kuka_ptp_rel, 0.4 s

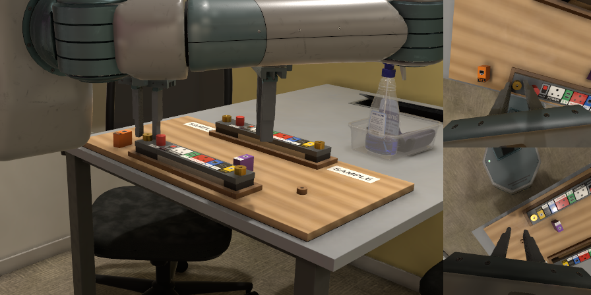R joints 93 38 -87 126 -86 93 120, 471 -139 164, 0 0 -100, 52 86 0, 34. L joints 91 54 -101 135 83 -82 -68, 436 240 76, 0 0 -100, 51 -86 0, 35. Torso joints 622. Camera -299 -988 497, 59 75 -30, 79 -61 2

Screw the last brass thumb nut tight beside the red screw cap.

L: PTP_REL {A1 -2.04, A2 0.06, A3 2.55, A4 0.15, A5 -0.45, A6 -1.57, A7 48.99}
